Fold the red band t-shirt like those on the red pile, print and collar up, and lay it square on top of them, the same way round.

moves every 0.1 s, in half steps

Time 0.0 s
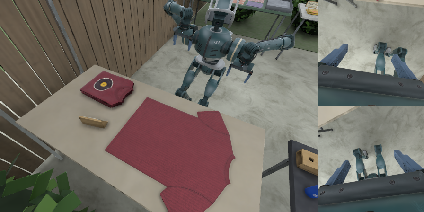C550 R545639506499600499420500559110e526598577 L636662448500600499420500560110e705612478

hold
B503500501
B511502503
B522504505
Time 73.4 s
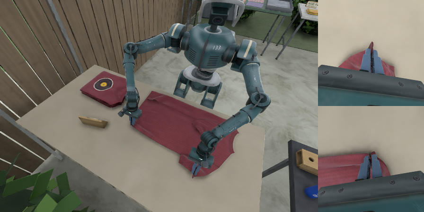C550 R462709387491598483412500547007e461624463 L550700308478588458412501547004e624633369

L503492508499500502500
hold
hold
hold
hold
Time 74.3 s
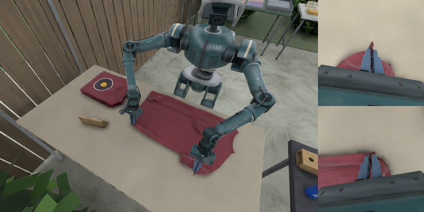C550 R463707388490597480412501547007e460623466 L552696310477587457412500547004e628631368

R502490510496500503500 L513468519496500503500e535474496
R504490511496500505500 L513466524496500503500
R506488511494500504500 L514466526496500503500
R504488511494500504500 L518466528496500503500
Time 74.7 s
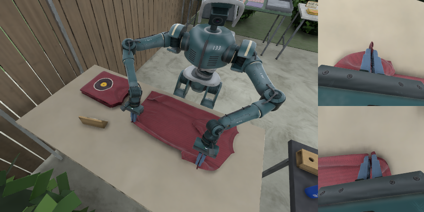C550 R463705390487596476412500547007e458621470 L555689315475585454412500547004e636626367

R506490511494500504500 L519466531496502503500
R505490513494500504500 L521470536495502502500
R507492514494500504500 L521472541495500502500
R507494514494502504500 L525476545496500503500
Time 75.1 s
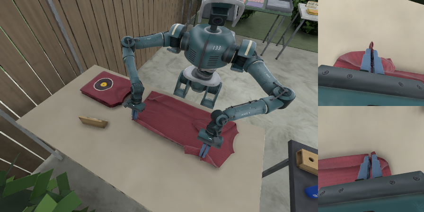C550 R465703392485595472412500547007e457620474 L559683322474583451412500548004e645623368

R506496516491500505500 L528476548496500503500
R508498517491500505500 L530478554495500502500e541490511
R509500518491500505500 L529480556494500504500e539488511
R509502519491500505500 L529488556494500504500
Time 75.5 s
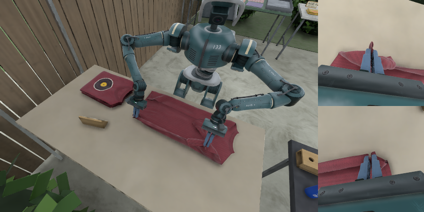C550 R467702396481592465412500547007e455619479 L567677336471580447412500547004e655621370

R509502519491500505500 L531494556495500502500
R509498518491500505500 L529502556494500504500
R509498518491500505500 L527512555494500504500
R508500517491500505500 L527524555494500504500
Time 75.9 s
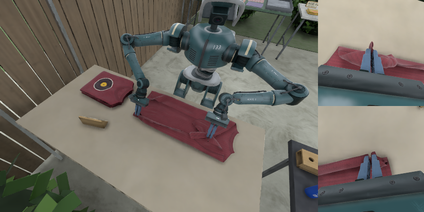C550 R469702400478589459412500547007e454620484 L572678346470577444412500547004e663623374

R508500517491500505500 L524530553494500504500
R508502517491500505500 L523532550495500502500e516514508
R508502515491502505500 L523534546495500502500
R508504515493502506500 L520536542494500504500
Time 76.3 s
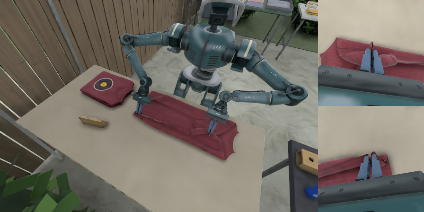C550 R471702404474584453412500548007e454622489 L578686358468573439412500547004e667627376

R507506512493500506500 L519540540495500502500
R507508512492500503500 L517540534495500502500
R506508511492500503500 L515540534496500503500
R506506511494500504500 L513540528496500503500
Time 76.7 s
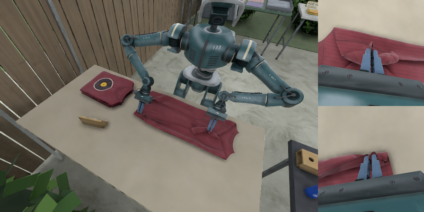C550 R472704406472581449412500548007e453625492 L581693365466570437412500547004e668633378

R506506511494500504500 L511540523
R507508510494500504500 L509536519497500501500e495520502
R506508507494500504500e501504503 L508534517497500501500e495520502
R504506506495500502500 L507532512497500501500e496518503
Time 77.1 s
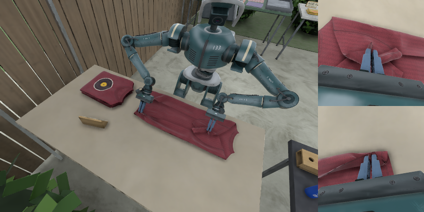C550 R474705408469577445412500548007e453627493 L584702370466568435412500547004e668638379

R504504506 L506528511497500501500e496516503
R502504505497500501500 L501516507
hold
hold
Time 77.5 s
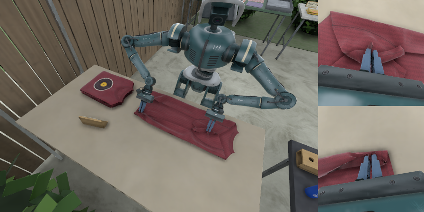C550 R474706409469576443412500548007e453627494 L584705371465567435412500547004e667641379

hold
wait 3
R503502504 L505502504
R503504508 L507502510
R506506511503500499500 L509500513
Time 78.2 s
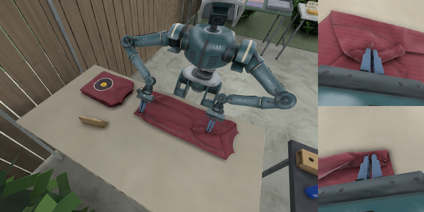C550 R474706410469576443412500548007e453627494 L584706372465567435412500547004e667641379

R507506512 L510500516499500502500
R507506514 L510502516
R507506514503500499500 L510502516
R506506511 L508502515
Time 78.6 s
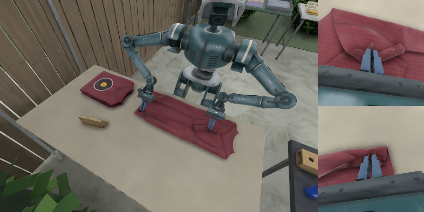C550 R476707412470577444412500548007e453628496 L587706375465567434412500547004e669642381

R505504509500498500508 L506502511500502500509
R502504505500498500500 L504500506501502498500
R501502503501500498519 L501500503504500497518
R500500500503500499500 L501500498508498497500
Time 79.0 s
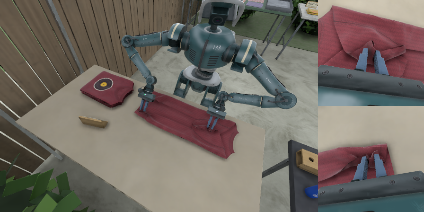C550 R476708414471578445412500547023e454628496 L588706377465568435412500548022e670642381

R497500501503500499507 L500500500511500494508
R498502504504500497500 L503502504512500493500
R498504508505500498500 L504506506515500492500
R500506513505500498500 L507508512518500491500e497484492
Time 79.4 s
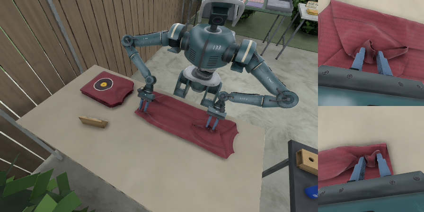C550 R476709415472580447412500547030e453627497 L588707378469576442412500548030e670640380

R500508518506500496500 L509508518520500490500
R501508522510500493500 L511508523523500489500
R500508524511500494500 L512508526524500487500
R501508527513500495500 L513508528524500487500
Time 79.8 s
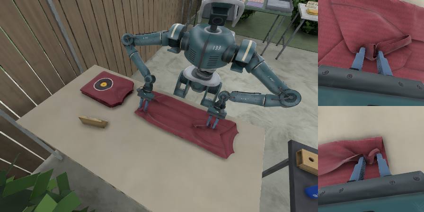C550 R476710419474584452412500547030e453627499 L590708382475585454412500547030e670637379

R502506529514500493500 L515506529524500487500
R501504531515500492500 L517504530524500487500
R502502529515500492500 L515502529524500487500
R503500528515500492500 L515502529524500487500
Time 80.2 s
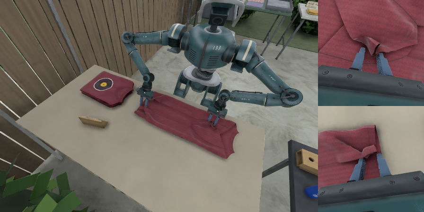C550 R477711426480590462412500547030e453625502 L594709389485595472412500548030e669635378

R503498528517500492506 L515498529524500487506
R505484527518500491500e499480506 L515482525524498487500e496478494
R510468527518500489510 L511466518524498487512
R511452523520500490500 L501450507523500489500
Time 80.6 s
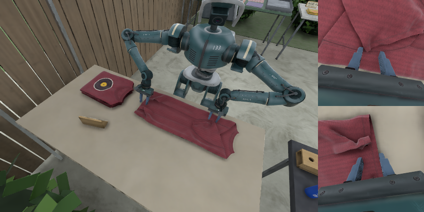C550 R478708432486596474412500547042e453621505 L597706394495599490412500547042e669630377

R515438520520500490504 L493438497520500490504
R513428515520500490500 L485432484512500493500
R514424513520500490500 L477432478
R513430510520500490500 L474438475
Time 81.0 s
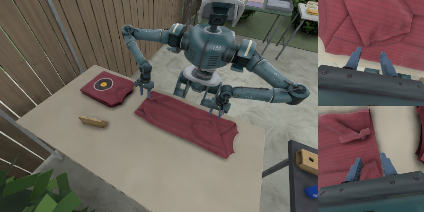C550 R481693436494599489412500547046e453616507 L594691392500600500412500548046e666624375

R512444508518498491500 L479446475e486472491
R507468503 L487468485e494482495
R503490499503500499500 Le499492497
L500502500
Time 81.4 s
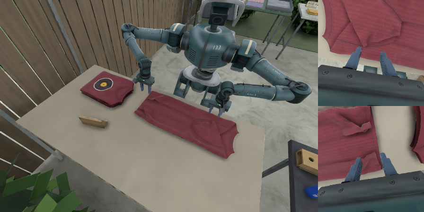C550 R482685437498600497412500547046e453613505 L591684389500600500412500548046e664620374

hold
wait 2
L500500500
R503500499 B500499500
R504500497 B500498500
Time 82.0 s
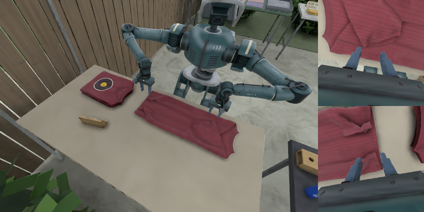C550 R483685437498600497412500547046e453613505 L591684389500600500412500547046e664620374

R505500498 B500497500
R506500496 B500495500
R510500493 B499494500
R511500492 B499493500
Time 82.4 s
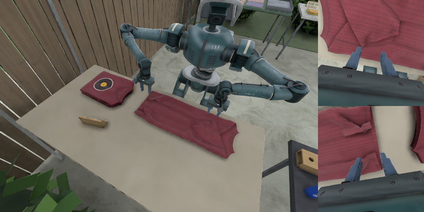C550 R482685437498600497412500547046e451613504 L589684390500600500412500547046e663620375

R512500493 B499493500
R515500492e501490478 B500492500
R518500491 B500490500
R518500489 B499489499
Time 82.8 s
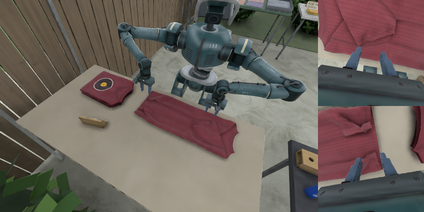C550 R483685437498600497412500547046e448611502 L586684392500600500412500547046e659620377

R518502489 B499489499
R521500488 B499488500
R522500486 B499487500
R522500486 B499486500
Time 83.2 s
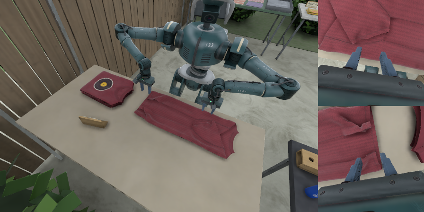C550 R483685437498600497412500547046e444611499 L582684394500600500412500548046e655620380

R523500484 B499486500
R525500483 B499485500
R527500484 B499485500
R527500484 B499484499
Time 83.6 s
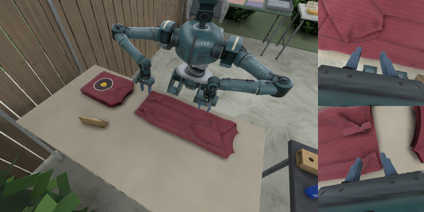C550 R483685437498600497412500547046e439610496 L575684398500600500412500548046e649620383

R527500484 B499484499
R527500484e510490465 B499484500
R528500482 B499484500
R528498482502500501500 B499483500
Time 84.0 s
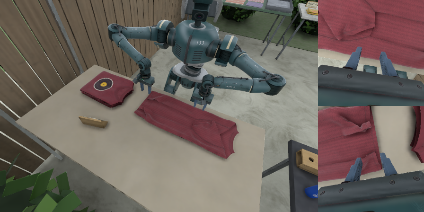C550 R483685437498600497412500547046e435609492 L569684402500600500412500548046e643620387

R528500482 B499483500
R528500482 B499483500
R530500483 B499483499
R527500484 B499483499
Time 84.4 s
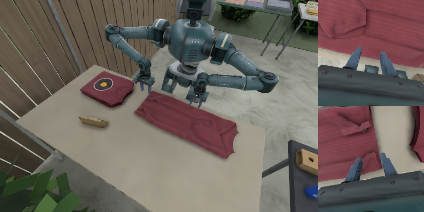C550 R482685437498600497412499547046e432608488 L562684406500600500412500548046e636620391

R527500484 B499484500
R527500484 B499484500
R528500482 B499484500
R525500483 B499485500
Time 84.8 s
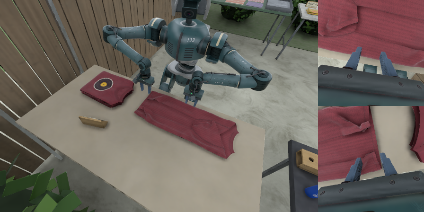C550 R482685437498600497412500547046e429609485 L556684410500600500412500548046e630620395

R525500485 B499486500
R525500485 B499486499
R522500486 B499486499
R519500487 B499487500
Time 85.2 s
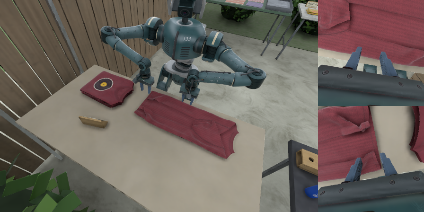C550 R482685437498600497412500548046e426609483 L551684413500600500412500548046e625620398

R519500487 B500488500
R521500488 B500489500
R518500489e512492484 B499490500
R515500492 B499491500
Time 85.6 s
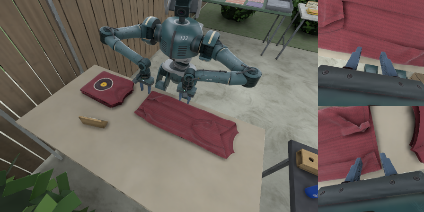C550 R482685437498600497412500548046e425608481 L547684416500600500412500548046e621620400

R514498493 B499492500
R512500493 B500493500
R511500492 B500493500
R510500493 B500494500
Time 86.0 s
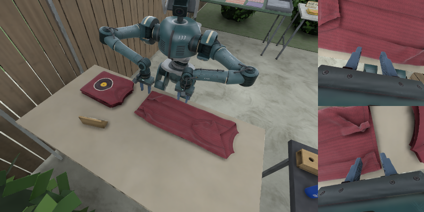C550 R482685437498600497412500548046e424608480 L544684417500600500412500548046e618620402

R506500496 B499496500
R504500497 B499497499
R504500497
hold
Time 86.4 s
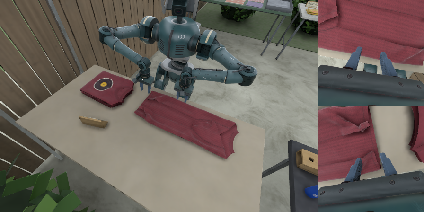C550 R482685437498600497412500548046e424608480 L543684418500600500412500548046e616620403

hold
hold
hold
R496504485497500501494 L498500504
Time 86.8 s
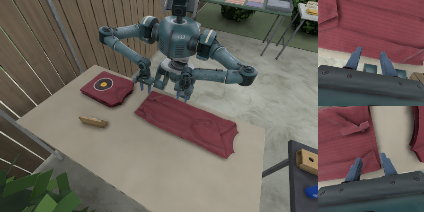C550 R482685437498600497412500548046e424608480 L543684418500600500412500548046e616620403

R492510470494500504484 L497502507500502500500
R488514459491500505500 L496502509500504500500
R486518454489500504486 L496502509500504500500
R486522449489500506500 L495504511500504500500
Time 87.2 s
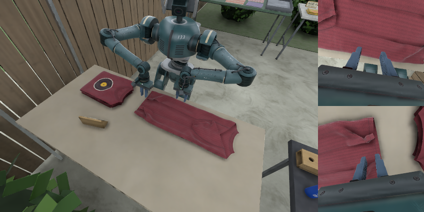C550 R479688428495599490412500548019e426610478 L542684420500600499414500550046e615620402

R485526447486500507488 L497504512500504500500
R484528444486500507500 L497502512500504500500
R482532445486500507496 L494502513500504500503
R483532446486500507500 L492504512500504500500
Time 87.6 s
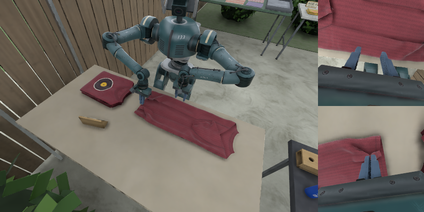C550 R475695415489597480412500548003e429614474 L541685423500600499415500553049e613621402

R483536450486500507495 L493504514500504500500
R489540466489500506500 L493504514502506501500
R494544484491500505500 L493504514502506501500
R498546499 L491504514500506500500
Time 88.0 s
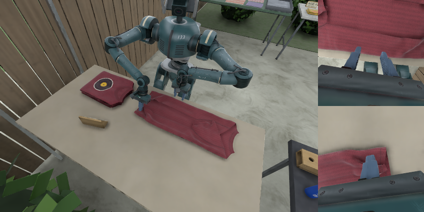C550 R473703409486595474412500547000e432619471 L540686425500600500417500556049e611622401

R502544510 L491504514
R508528521 L491506515500504500500
R512510532 L489506515500506500500
R511504538 L490504513500508500500
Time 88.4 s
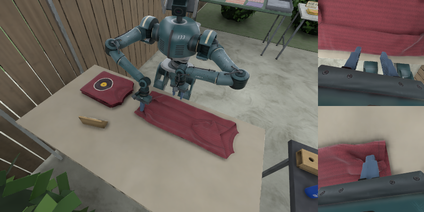C550 R475709415486595473412500547000e431623471 L538687429500600500420500560049e606623399

R509508542503500499500 L490504513500506500500
R508512544505500498500e492498507 L490504513500506500500
R507512545506500496500 L490504513500506500500
R507508545510500493500 L490506513500506500500
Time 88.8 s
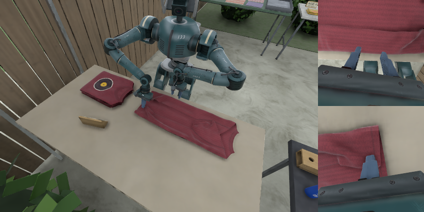C550 R477711423487596475412500547000e429623473 L536688431500600500422500563049e602623398

R507504547514500493500 L489506515500508500500
R510494544517500492500 L488504512500508500500
R511482538518498491510 L489504510500506500500
R506470520517492492500 L490504511500506500500
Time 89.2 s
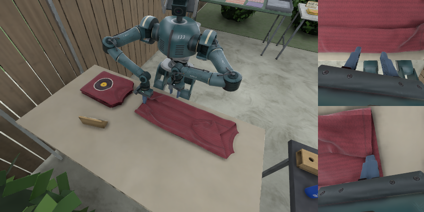C550 R479710433493599487412500547000e426622476 L533689434500600500426500567049e598624397

R502462505514486493517 L490504513500506500500
R498460495514484493500 L490504511500506500500
R498460490514484493511 L490504511500504500500
R497468488511484496500 L491504509502504501500
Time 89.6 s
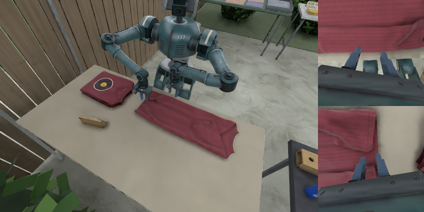C550 R479701432499600498406500535027e425617477 L530690437500600500429500570049e593625397

R495476482505484498511 L489504508502506501500
R491482476503482499500 L489504508500506500500
R489486473500482500509 L492504507500504500500
R489490471500484500500 L493504506500504500500
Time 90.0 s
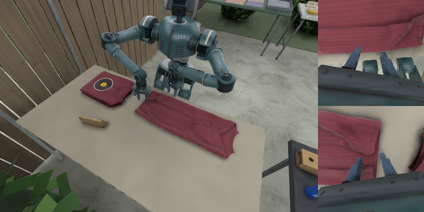C550 R477697427500600500403500523045e426616476 L529691439500600500432500573049e590626397

R491494472500486500506 L493502506e485496500
R490496473500488500500 L493502506500502500500
R491498476500490500500 L494502504500502500500
R495500487 L496502503500502500500
